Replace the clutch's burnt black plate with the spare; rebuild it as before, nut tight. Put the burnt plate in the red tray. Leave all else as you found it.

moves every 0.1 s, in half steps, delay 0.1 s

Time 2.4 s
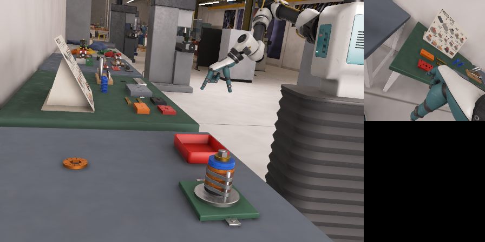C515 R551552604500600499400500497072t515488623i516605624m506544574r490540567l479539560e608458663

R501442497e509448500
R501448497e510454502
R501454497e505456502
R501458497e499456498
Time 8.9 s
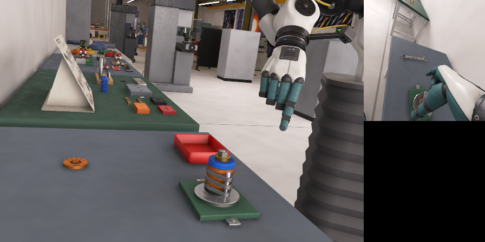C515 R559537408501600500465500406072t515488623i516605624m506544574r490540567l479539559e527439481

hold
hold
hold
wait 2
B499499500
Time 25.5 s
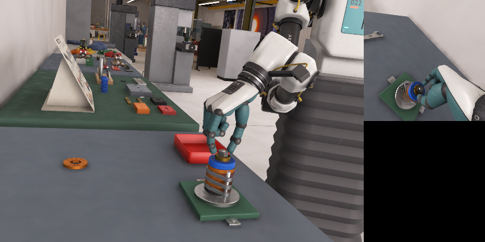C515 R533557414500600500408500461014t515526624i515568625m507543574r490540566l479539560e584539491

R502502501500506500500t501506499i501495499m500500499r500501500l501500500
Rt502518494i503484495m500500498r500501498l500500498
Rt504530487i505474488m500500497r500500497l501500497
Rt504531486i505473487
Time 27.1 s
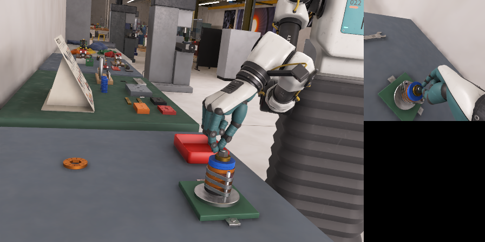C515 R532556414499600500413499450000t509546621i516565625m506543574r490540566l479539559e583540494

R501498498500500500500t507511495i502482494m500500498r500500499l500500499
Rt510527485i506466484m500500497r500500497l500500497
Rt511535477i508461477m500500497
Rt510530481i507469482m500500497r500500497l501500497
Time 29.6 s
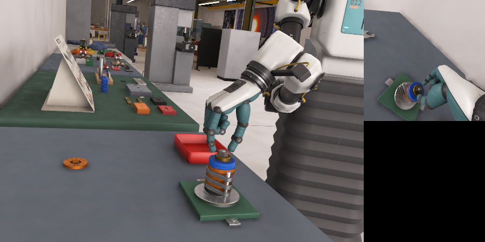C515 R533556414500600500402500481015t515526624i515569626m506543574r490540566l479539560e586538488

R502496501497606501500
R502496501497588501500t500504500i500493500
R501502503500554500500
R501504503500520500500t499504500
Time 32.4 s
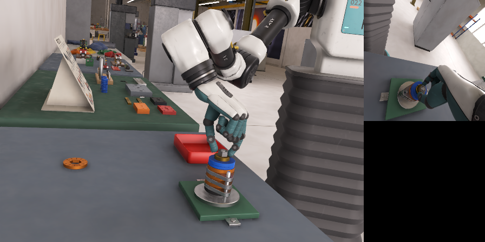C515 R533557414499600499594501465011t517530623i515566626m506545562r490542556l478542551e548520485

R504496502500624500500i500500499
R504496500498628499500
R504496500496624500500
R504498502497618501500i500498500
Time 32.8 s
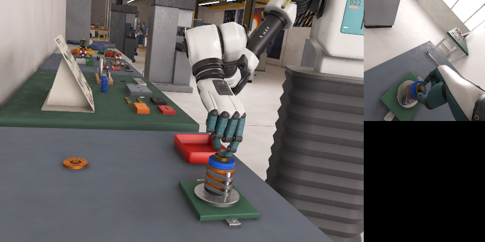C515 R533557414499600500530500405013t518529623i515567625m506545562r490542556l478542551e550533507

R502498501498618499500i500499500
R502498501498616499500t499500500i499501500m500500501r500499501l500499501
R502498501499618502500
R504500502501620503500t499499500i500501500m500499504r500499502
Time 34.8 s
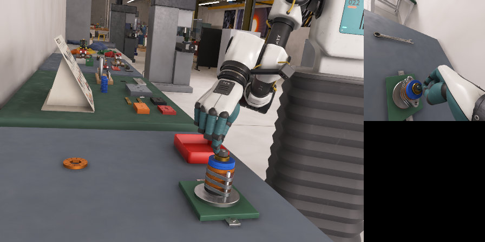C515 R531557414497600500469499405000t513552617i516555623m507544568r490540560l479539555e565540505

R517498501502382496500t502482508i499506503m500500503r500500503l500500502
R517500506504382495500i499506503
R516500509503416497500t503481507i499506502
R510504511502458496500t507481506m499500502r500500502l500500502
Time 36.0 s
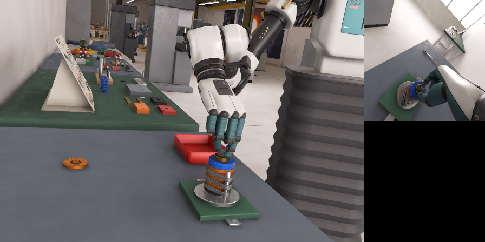C515 R533557413499600499544500410008t516531625i515565627m506544574r491540566l479539559e548531506

R505492498501500498500
Ri500501499
Ri499502500
hold
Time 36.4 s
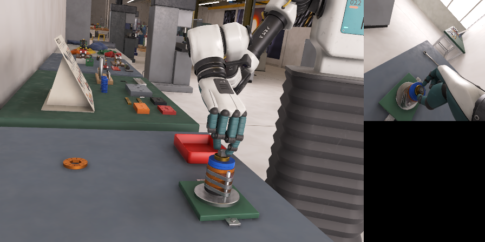C515 R534556413500600499544500410014t515526624i515567625m506544574r491540566l479539559e548531505

hold
Ri500501501
R502496501500506500500
R502496501500522500500
R504496502500542500500
R504496502500572500500
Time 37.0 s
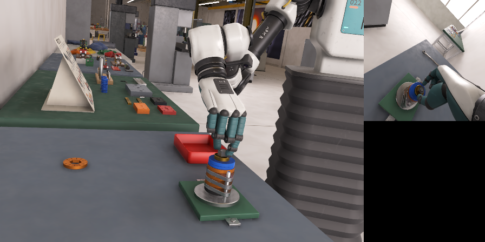C515 R533556413500600500536500407015t515526624i515568626m506544574r491540566l479539559e550533506

R504496502500596500500
R504496502500612500500
R504496502500616500500
R504496500499618502500
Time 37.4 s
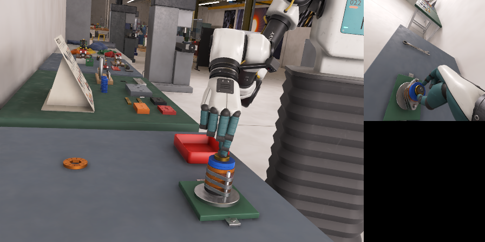C515 R533556413501600500474500403015t515526624i515568626m506544574r491540566l479539559e566540504

R503498499501622503500
R502498501501626503500
R502496501502626501500
R504496500502626501500
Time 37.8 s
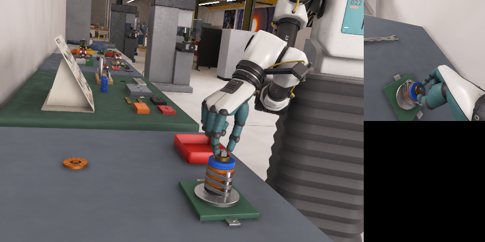C515 R533556413501600499412500452015t515526624i515568626m506544574r491540566l479539559e584539491

R503496499502628501500
R502496501501610503500
R502494501501584503500t500501500i500498500
R504498502501550503500t500505500i500494500
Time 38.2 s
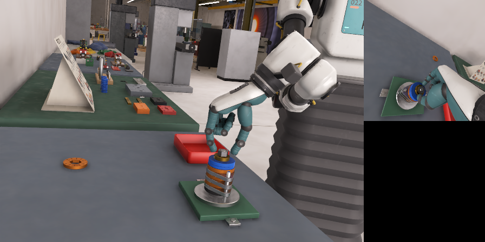C515 R534556413501600500402501520015t515526624i515568626m506544574r491540566l479539559e586532479

R504502502
R503504503500488500500t500504500i500494500
R501502503501458498500t500504500i500499500
R502500501501424498500t501507498i502490497m500500499r499500499l500500499
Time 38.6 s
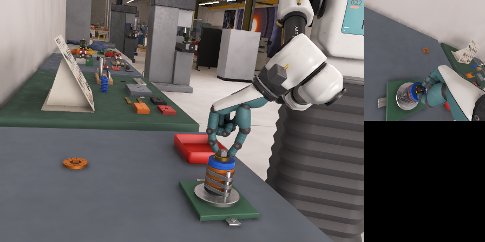C515 R534557413500600500407500536008t515531624i515563626m506544574r491540566l479539559e586531477

R502498501500396500500t501517495i503481493m500500497r499500497l500500498
R501496503500380500500t502521492i504476490r500500497l501500497
R502496501500376500500t502519493i504478491m500500497r500500497
R502496501500374500500t501520493m500500497r500500497l501501497
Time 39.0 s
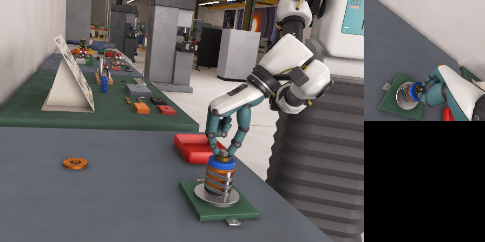C515 R533557413500600500405501469005t516533624i515561625m506544571r490540563l479539557e584539491

R504496502500376500500t501519493i504478492m500500497r500500497
R504496502500380500500t501518494i503480493m500500497r500500497l500500498
R504498502500384500500t501516495i502481494m500500497r500501497l500500498
R504498502499384497500t501515495i502483494m500500497l500500498
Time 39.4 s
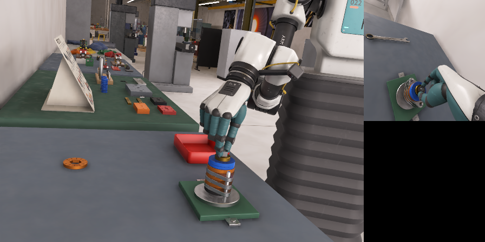C515 R533557413499600501457500410005t515533624i515561626m506544568r490540560l479540554e567540504

R502498501501382498500t501513496i503485495m500500497r500501498l500501498
R502498501501380498500t501509497i502488496m500500497r500501498
R502498501501376498500t501508498i502489497l500501499
R501498503503376499500t501508498i501491497m500501498r500501499l500501499
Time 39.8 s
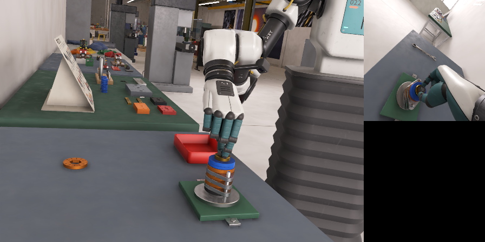C515 R534557413499600500534500406006t515532624i516561626m506544564r490541557l478541552e549532504

R501498503503374499500t501509498i501490497r499501499
R501498503503380499500l500501499
R503498503501398498500i502489496r500501499
R503498503501424498500t501506498i501493498
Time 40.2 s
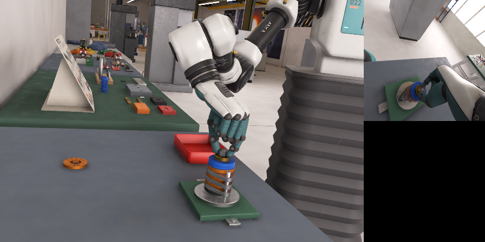C515 R534557413499600500591501459007t515532624i515561626m506545563r490542556l478542551e548521486

R503496503500458500500t500502500i500498500
R501496503500496500500t500499500i500502500r500499501l500499501
R501496503500540500500t500497500i500504500
R501498503500576500500t500495500i500506500m500500501
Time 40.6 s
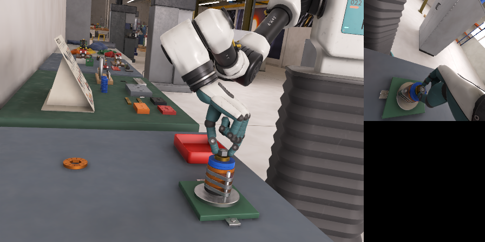C515 R534557413500600500598500479009t515530624i515563626m506545563r490542556l478542551e548520484

R501496503499604502500i499506500m500498504r500500503l500500501
R504496502499620502500t500498500i499503500m500497506r500499503l501498505
R504494500497624501500i500500499m500499505r500499507l501499504
R504496500498626499500i500499500m500500503
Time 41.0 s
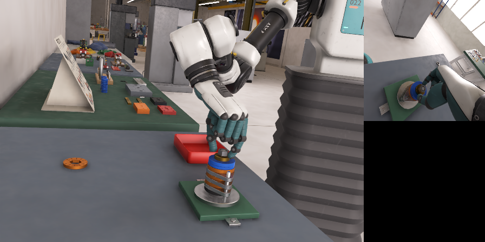C515 R533557414499600501563501422015t515526624i515569626m506543567r490541559l478540554e547530502

R505496498498622499500m500500502l500500502
R504496500497618501500i500499500m500500502r500500502
R504496500499616502500m500500502r500500502l500500502
R502498501499616502500m500500502
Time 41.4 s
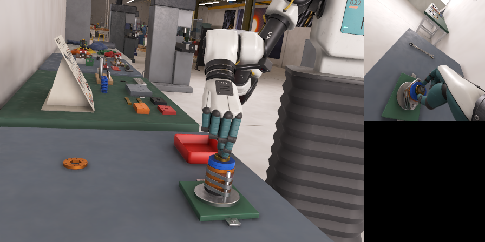C515 R534557413500600500497500400014t515526624i515568626m507543570r490540564l478540557e558537507

R503498499500618500500m500500502l501500502
R503498499502624501500m500500502
R504496500502626501500m500500502
R504498500504626502500l500499501
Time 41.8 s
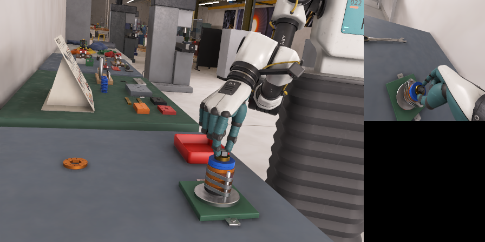C515 R533557413501600499421500439014t515526624i515568625m507543572r490540566l479540559e582540494

R504498500502616501500m500501502
R503496499502604501500t500503500i500496500
R502496501501570503500t500505500i500495500
R504494502502530501500i500495500
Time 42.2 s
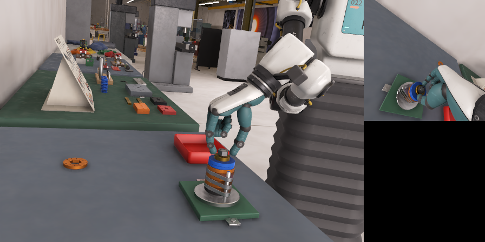C515 R533557413500600499400501508012t515528624i515566625m507543574r490540566l479539560e587534481

R504496502502478501500t500504500i500496500
R504496502502438501500t501507498i501492498m499500499l500500499
R503498503500404500500t502520493i504479492m500500497r500500497l501500498
R503498503500386500500t503529487i506470485l501500497
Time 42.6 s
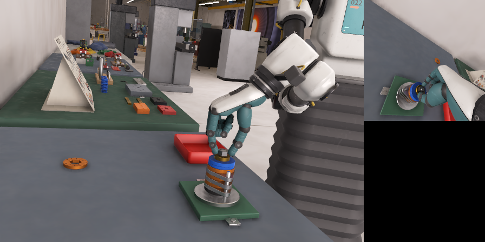C515 R534557413500600500401500490006t516532624i515563626m506544574r490540566l479539559e586537487

R502496501500376500500t502526489i505473487m500500497r500500497
R502496501500372500500t502526489i504472487m500500497r500500497l501500497
R502496501500376500500t502527489i505472488m500500497r500500497
R504496502500382500500t503526489i504473488m500500497r500500497l501501498
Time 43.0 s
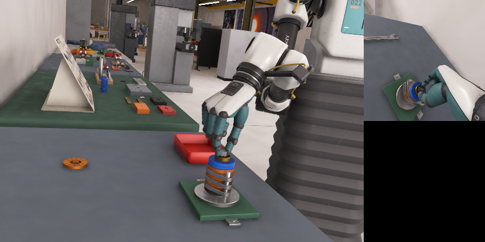C515 R533557413500600500439500421004t515533624i518561625m506544570r490540562l479539556e573541502

R504496502500382500500t504525490i502475489m500500497r500500497l500500498
R502498501501380498500t504522492i503477491m500500497l500500498
R502498501501378498500t504519493i502480492m500500497r499501497l500500498
R502498501501376498500t505517494i501482493m500500497
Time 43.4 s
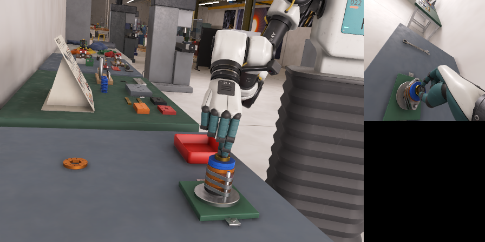C515 R534557413499600500513500401005t514533624i515561625m507544566r491540559l479539553e552534506

R502498501501376498500t503516495i503483494l500501499
R502498501503374497500t503515495i503484494m500501498r500501499l500501499
R502498501503380497500
R504498502501390498500t502516495i503483494r500502499l500501499
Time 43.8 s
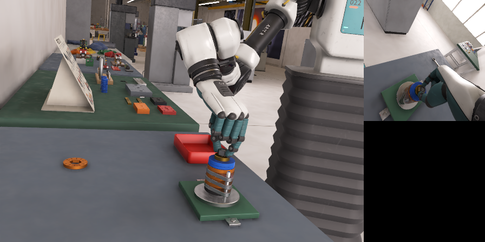C515 R533557413499600500575501433005t516533624i515561625m507544564r490541557l479540552e547527496

R503496503498420499500t501508498i501491498r500501500
R503496503500456500500t499500500i499500500m500499501r500499500l500500501
Rt500498500i500503500l500499501
Rt500496500i500504500
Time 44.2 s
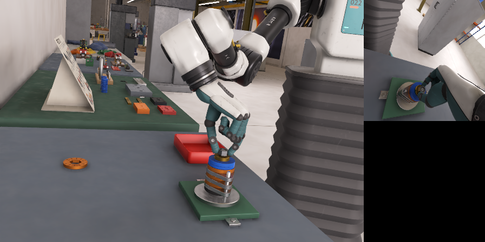C515 R533557413500600500599500484007t515531624i515563626m507544563r490542557l478541552e549518480

hold
Ri500502500
Rt500498500m500500504r500499502l501500502
Ri500501500m500500506r500499506l501500503
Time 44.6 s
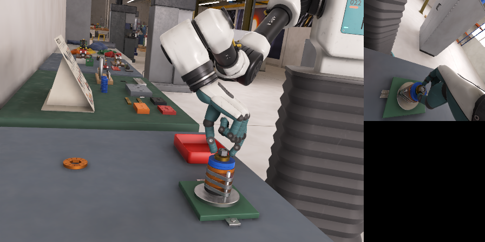C515 R533557413500600500599500484012t515528624i515566625m507544564r490541557l478540552e549518480

Rm500500506r500500505
Rm500500503r500500503l500499505
R504494502m500500502r500500502
Rm500500502r500500502l500499504
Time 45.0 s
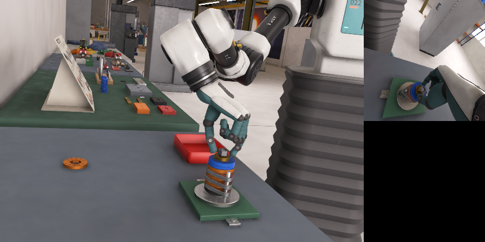C515 R534557413500600500599500484014t515527624i515567625m507543570r490540562l478539557e549518480

R504496502r500500502
Rm499500502r500500502
Rm499500502r500500502
Rm500500502
R502496501500502500500
R504494502500506500500
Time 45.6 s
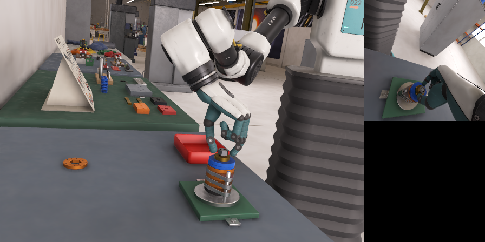C515 R534557413500600500599500484013t515527624i515567625m506543573r490540566l478539560e549518480

R502494501500526500500
R502496501499550502500
R501498503499582502500
R503498503497608501500
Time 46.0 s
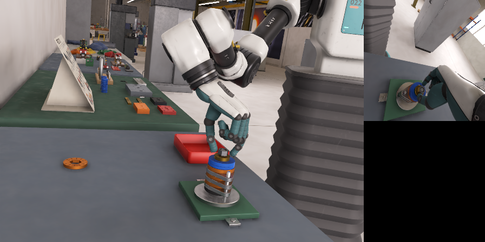C515 R534557413499600501593501462014t515527624i515567625m507543574r490540566l478539560e547523489

R503496503498622499500
R504496502498624499500
R504496500498624499500
R505496498497622501500
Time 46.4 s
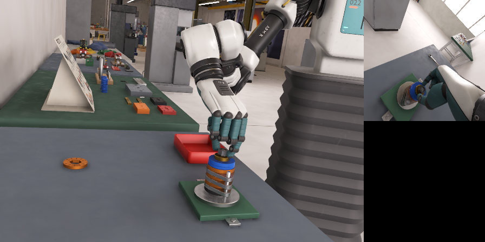C515 R533557413500600501538501408014t515527624i515567625m507543574r490540566l478539560e551533506

R504496500497618501500
R502496501499616502500
R502498501502616501500
R504498502502618501500
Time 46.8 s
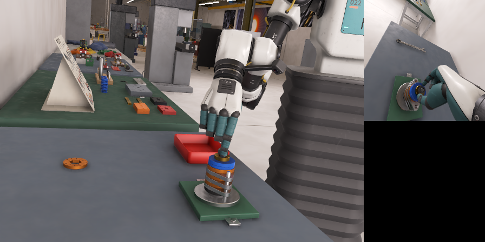C515 R534556413500600499471499404014t515527624i515567625m507543574r490540566l478539560e565540505

R504498500502624501500
R504500500502624501500
R505498498502626501500
R504498500502626501500
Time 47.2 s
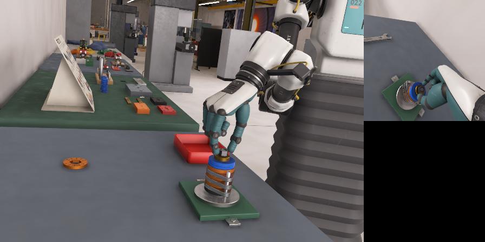C515 R534557413501600499407500463014t515527624i515567625m507543574r490540566l478539560e586538489

R504496500502614501500
R504496502502590501500i500499500
R502496501502558501500t500504500i500495500
hold
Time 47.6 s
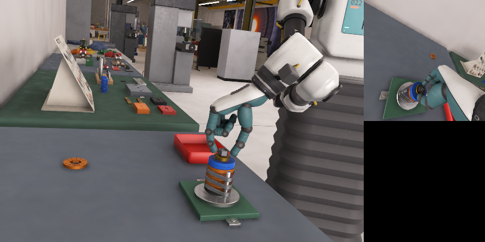C515 R534557413500600499404500526014t515527624i515567625m507543574r490540566l478539560e586532478

R504496502502490501500i500495500
R504496502500460500500t500503501i500499500
R504496502500428500500t500499500i500498499
R504498502501400498500t500508498i501489497m500500499r500500499l501501499
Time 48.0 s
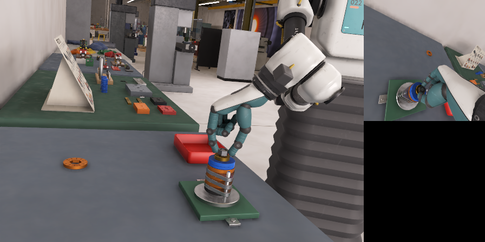C515 R534557413500600500402500522008t516531625i515564626m507543574r490540566l478539560e587533481

R504498502502382501500t501516494i503480493m500500497r500500497l501500497
R502496501500374500500t501520493i504476491
R504496502500376500500t502523491i505474489m500500497r500500497l501500497
R504496502500378500500t503524490i505473488m500500497r500500497l501501497
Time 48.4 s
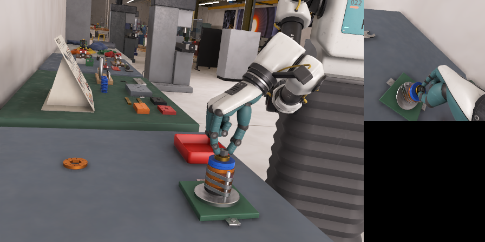C515 R534557413500600500410500457005t515533624i515562625m507543571r490540563l479539557e584539492

R504496502500380500500t503523491i505475489m500500497
R502496501500382500500t503522492i505476490m500500497r500500497l500500498
R502496501501384498500t503520492i504478491m500500497r500500497l500500498
R502498501501382498500t503519493i504479492m500500497l500500498
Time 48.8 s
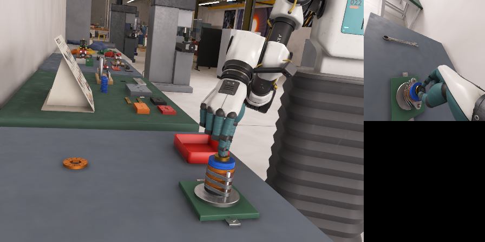C515 R534557413499600501468500405005t515533624i515561625m507544568r491540560l479540554e567540504

R502498501501382498500t502517494i503482493m500500497r499501498l500501498
R502498501501376498500t502516494m500500497
R502498501502374496500i503483494m500501498
R502498501502374496500t502517494i503482493r500501499l500501499
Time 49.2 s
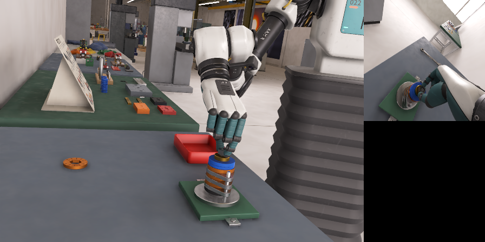C515 R534557413498600500554501416006t515532624i516561625m507544564r490541557l479540552e547529500

R502498501501380498500t502520493i503480492
R504498502501400498500t502524491i504477490r500502499
R504496502501426498500t502516495i503485495r500501500
R504496502502462501500t500504499i500497499r500499500
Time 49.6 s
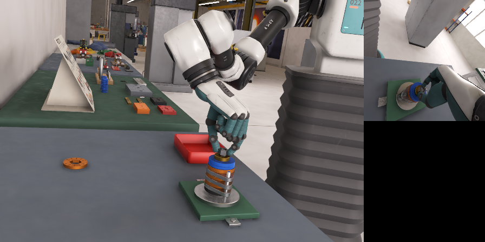C515 R534556413500600499596500473006t515532624i518560625m507545563r490542556l478541551e549519482

R503496503502498501500t501498500i497502500
R503496503501540503500t501496500i499504500
R501498503500576500500i499504500
R501498503499604502500
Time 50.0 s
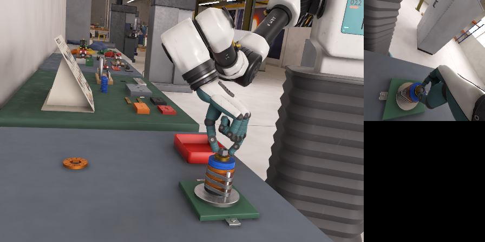C515 R534556413500600500597500474009t515529624i516562625m507545563r490541557l478541551e548520483

R501496503498620499500i499502500m500499502r500500502l500499501
R504496502497624501500i500502500m500499505l500499503
R504496500498626499500i500501500m500499505
R505496498498622499500i500501500m500500505r500501504
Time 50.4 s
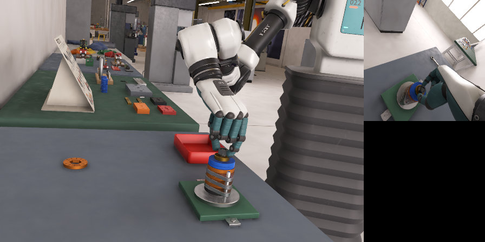C515 R534557413500600500545501411012t516528624i515566625m507543566r490541558l478540553e550532505

R504496500497618501500t500499501m499500505r500500504l500500502
R502496501499616502500m499500505
R502498501501614503500m500500502r500500502
R502498501502620501500m500500502r500500502l500500502
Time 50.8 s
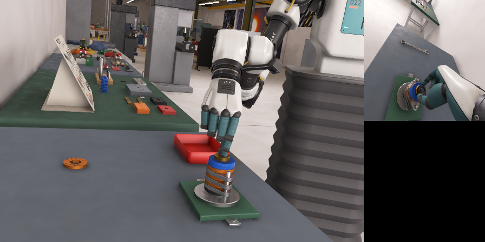C515 R534556413500600499479499402014t515527624i515567625m506543572r490541562l478540555e563539506

R504498500502624501500r500500502
R504498500502626501500r500500502
R504498500502626501500r500500502l501500502
R503498499502618501500
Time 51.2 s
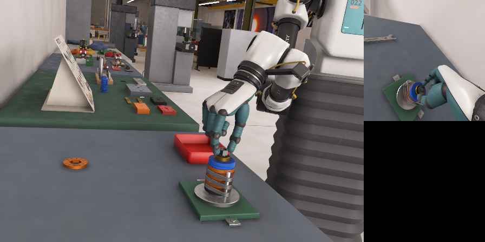C515 R534556413501600499415500448014t515527625i515567625m506543573r490541564l478540557e582540494

R503496499502602501500t500504500i500497500l501499502
R504496502502568501500t500506500i500496500
R504494502502530501500i500496500
R503496503502480501500t500504500i500496500
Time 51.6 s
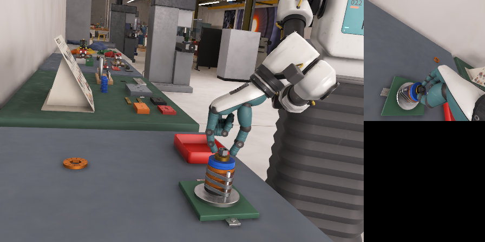C515 R534557413500600499401500512010t515529625i516565625m506543574r490541566l479539559e587534481

R504496502502438501500t500504499i500496499
R503498503502402501500t501517494i502484494m500500498r500500498l500500498
R502496501500384500500t502527488i505473488m500500497r500500497
R502496501500376500500i505474489m500500497l501500497
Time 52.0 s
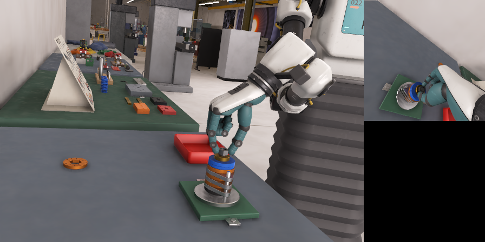C515 R534557413500600500402500481005t516533624i515563625m506543573r490541565l479539559e586537487

R502496501500376500500t502527488i505473488m500500497r500500497
R502496501500376500500t502528488i505472488m500500497r500500497l501501498
R503496499498382499500i505473488m500500497l500500498
R503496499499384497500t502527489i504474489m500500497r500500497l500500498
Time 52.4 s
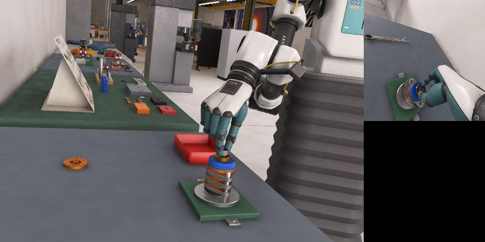C515 R534557413499600501447500415004t516534624i516562625m506543569r490541562l479539556e573541501

R503496499501384498500t503525490i503476490m500500497l500500498
R503496499501382498500t504523491i502479491m500500497r500501497l500501498
R503498499501380498500t505522492i501480492m500500497l500501498
R503496499501376498500t507522492m500501498r499501498l500501498
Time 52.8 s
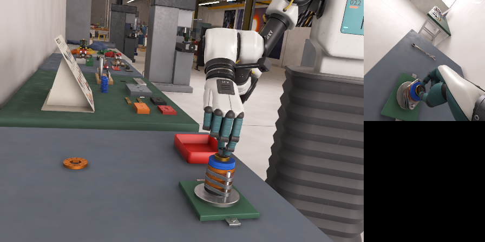C515 R534556413499600500531501405004t513533624i516561625m507543565r491541558l479540553e549532505

R501496498501376498500t505521492i503482493r499501498
R503498499501380498500t504520493i503483494m500501499l500501499
R504498500501390498500m500501499r500501499
R504496500501414498500t500511497i501491497
